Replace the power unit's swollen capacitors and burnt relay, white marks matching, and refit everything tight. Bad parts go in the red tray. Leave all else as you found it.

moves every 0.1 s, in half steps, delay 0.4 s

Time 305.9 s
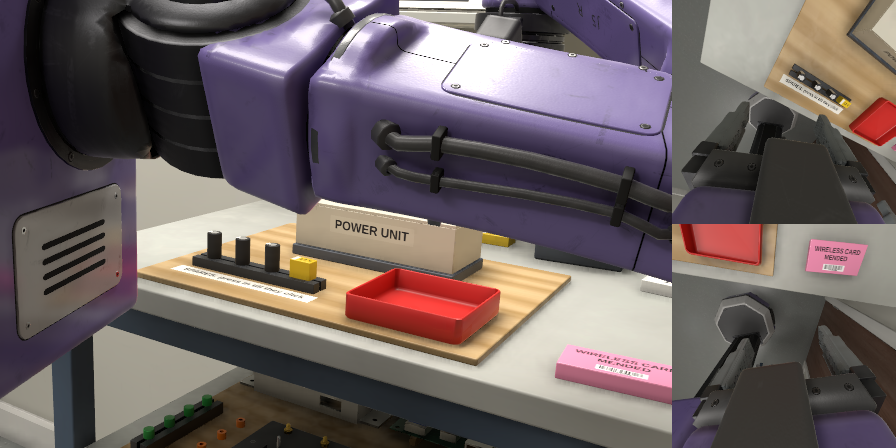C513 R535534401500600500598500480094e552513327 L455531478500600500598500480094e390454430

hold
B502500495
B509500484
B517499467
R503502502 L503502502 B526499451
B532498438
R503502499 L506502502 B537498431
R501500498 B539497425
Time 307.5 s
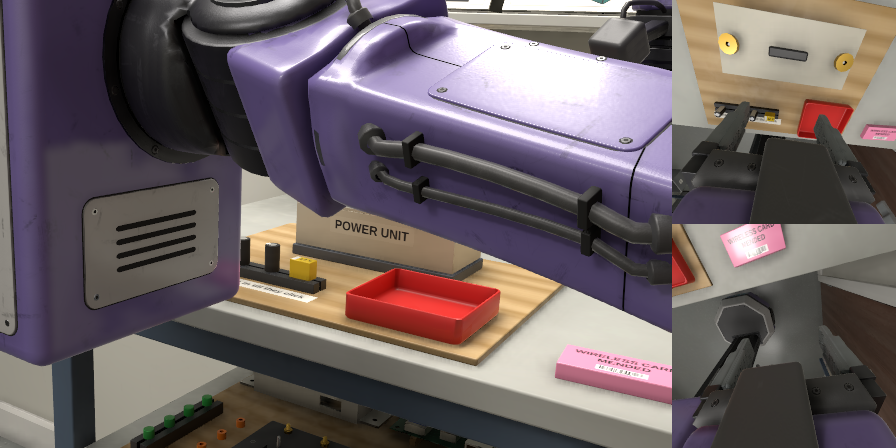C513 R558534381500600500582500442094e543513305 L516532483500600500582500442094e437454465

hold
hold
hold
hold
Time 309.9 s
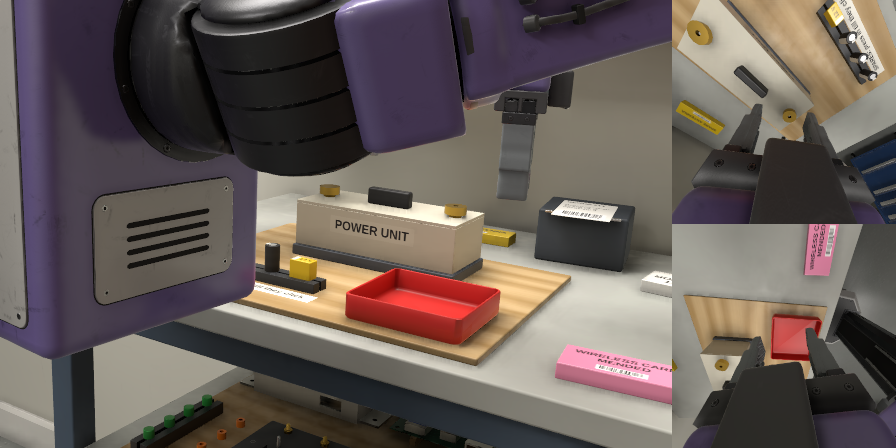C513 R546535452500600499464499407060e564479371 L503535506500600500401500510060e420476497

R480504613502558497500e382448610 L495502507500524500500
R487500589504546498500e396466586 L500500500
R491498562504532498500e422482560
R496498534e457494531
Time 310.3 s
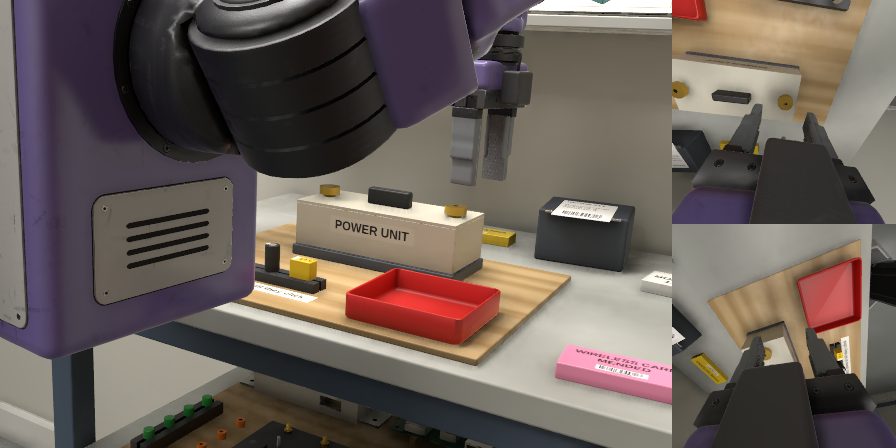C513 R541537476499600498430498429060e549467394 L499537512500600500422500562060e416482501

R500498514503506499500
hold
hold
hold
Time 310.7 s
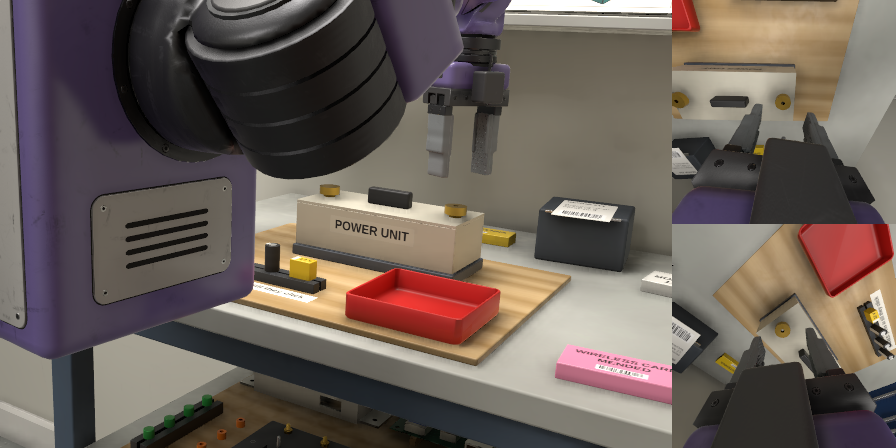C513 R539537488500600499416499446060e536463406 L499537512500600500424500565060e416482501

hold
hold
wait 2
R498514499500502500477e492498504 L500514500500500500477
R499530497e487496508 L500530500
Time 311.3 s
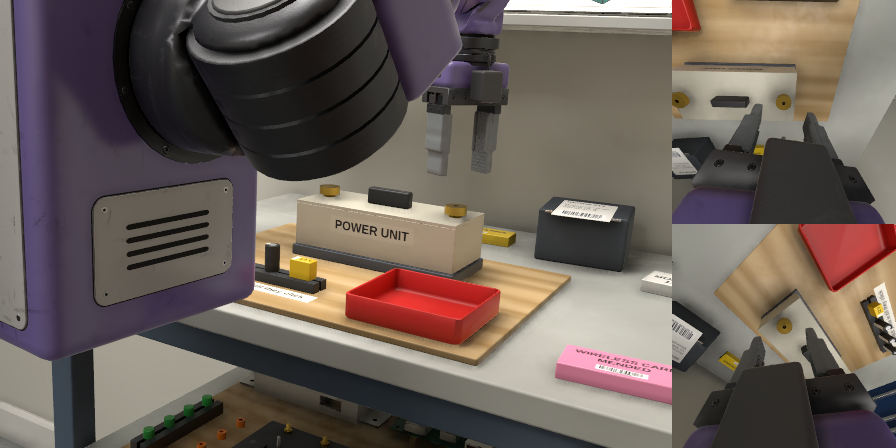C513 R539537489500600500415500447060e534463407 L500537512500600500423500564060e416482501

R499548497e481498514 L500548500500502500500
R498556499500502500500e481504516 L500558500
R498556499e480506518 L500556500
R500548500e481506516 L498548499
R501530498e486502513 L498528499
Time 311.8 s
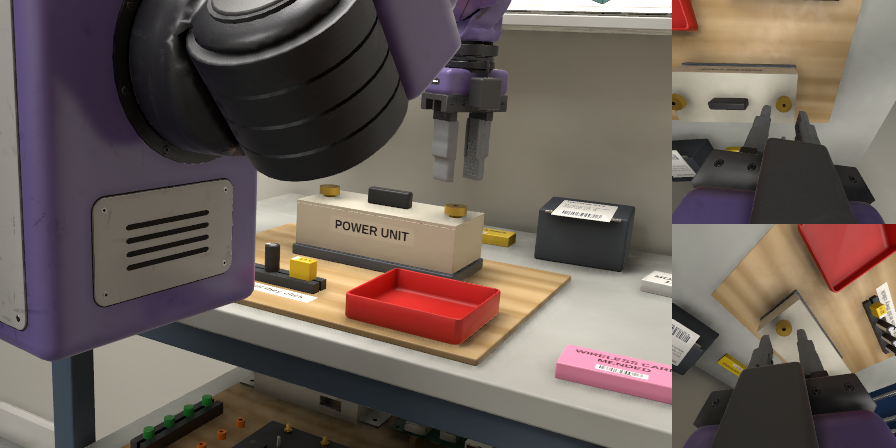C513 R539540488500600500415500447037e533463408 L500540512500600500423500564037e416483501

hold
hold
hold
hold
